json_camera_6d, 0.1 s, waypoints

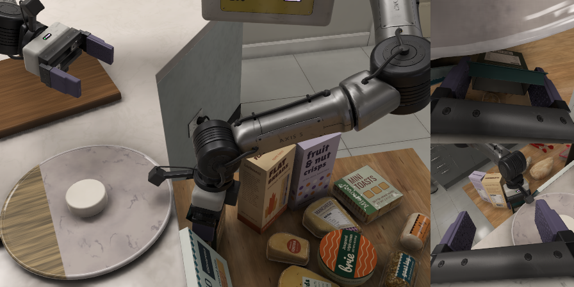R -217 -129 794, 89 44 -11, -41 67 -62, 90. L -11 133 866, -7 72 69, 24 -66 71, 84. Base. Camera 761, -1 -73 -68
{"right": {"position": [-0.217, -0.129, 0.794], "rotation": [0.199, -0.600, -0.775, -0.406, 0.669, -0.623], "gripper": 0.090}, "left": {"position": [-0.011, 0.133, 0.866], "rotation": [-0.968, -0.217, 0.123, 0.239, -0.662, 0.711], "gripper": 0.084}, "base": [0.000, 0.000, 0.000]}

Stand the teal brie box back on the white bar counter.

{"right": {"position": [-0.217, -0.129, 0.795], "rotation": [0.206, -0.598, -0.774, -0.405, 0.668, -0.624], "gripper": 0.090}, "left": {"position": [-0.011, 0.133, 0.866], "rotation": [-0.968, -0.216, 0.123, 0.238, -0.661, 0.711], "gripper": 0.087}, "base": [0.000, 0.000, 0.001]}
